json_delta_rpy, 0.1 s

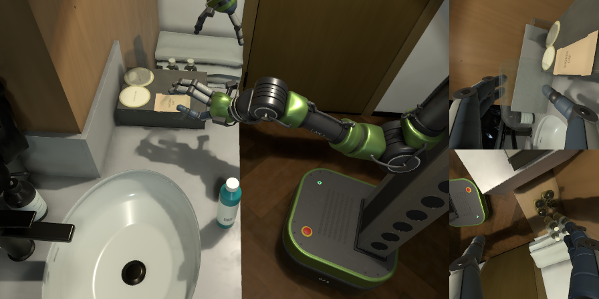R 681 -34 125, 0 0 -100, 100 0 0, 126, tips 0 -75 146, 12 74 147, -12 74 147. L 649 316 164, 99 4 -11, -10 -14 -99, 56, tips 0 37 144, 12 -35 146, -12 -37 146. Camera 371 851 764, 16 -58 -80, -93 -37 8

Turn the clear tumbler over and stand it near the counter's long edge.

{"right": {"position": {"x": -0.4, "y": -0.3, "z": 0.1}}, "left": {"position": {"x": -20.1, "y": 0.8, "z": 0.1}, "rotation": {"roll": 8.6, "pitch": -0.7, "yaw": 1.8}, "grip": 0.32}}
